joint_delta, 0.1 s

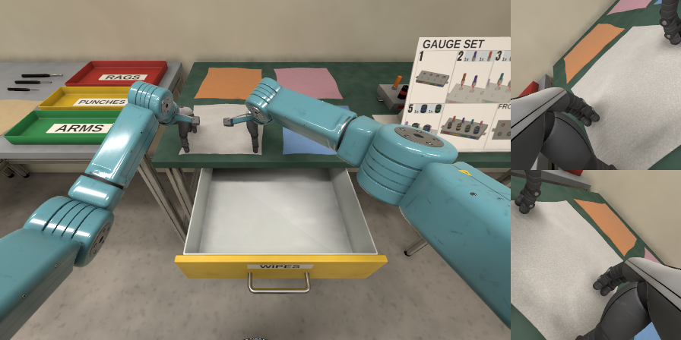R joints 85 -2 -82 44 47 -58 48, 688 5 865, 1 0 -100, 99 11 1, 80, tips 15 -1 125, 21 94 125, 4 94 125. L joints 59 12 -25 69 17 -75 17, 688 204 865, 1 0 -100, -100 1 -1, 76, tips 15 0 125, 21 -90 126, 4 -94 125. Torso joints 258. Base. Head 0 49. Camera 165 0 1310, 66 0 -75, 0 -100 0

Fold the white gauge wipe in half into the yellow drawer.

R498498500495501503498497t500503501i500497501m500498500 L499500500497500504499485t500488501i500506500m500505500
